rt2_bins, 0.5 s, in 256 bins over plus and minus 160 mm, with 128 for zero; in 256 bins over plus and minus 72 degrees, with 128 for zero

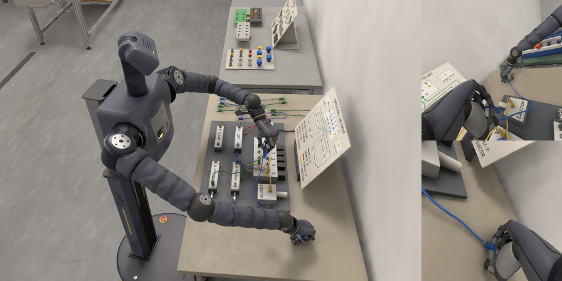R 711 -104 -2, 14 -11 -98, 64 77 0, 3, tips 18 33 106, 19 57 108, 7 43 73, -10 41 65, -22 39 59. L 509 170 189, 8 -38 -92, -81 51 -28, 0, tips 18 -36 106, 19 -55 108, 7 -45 63, -11 -43 56, -22 -42 51. Base. Camera 649 -961 1250, -24 71 -66, 96 29 -4

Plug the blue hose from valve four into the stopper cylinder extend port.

0 128 128 138 128 128 128 255 128 132 127 128 125 127 128 128 124 128 128 125 128 129 126 128 128 128 128 128 128 255 128 128 128 128 128 128 128 128 128 128 128 128 128 128 128 128 128 128
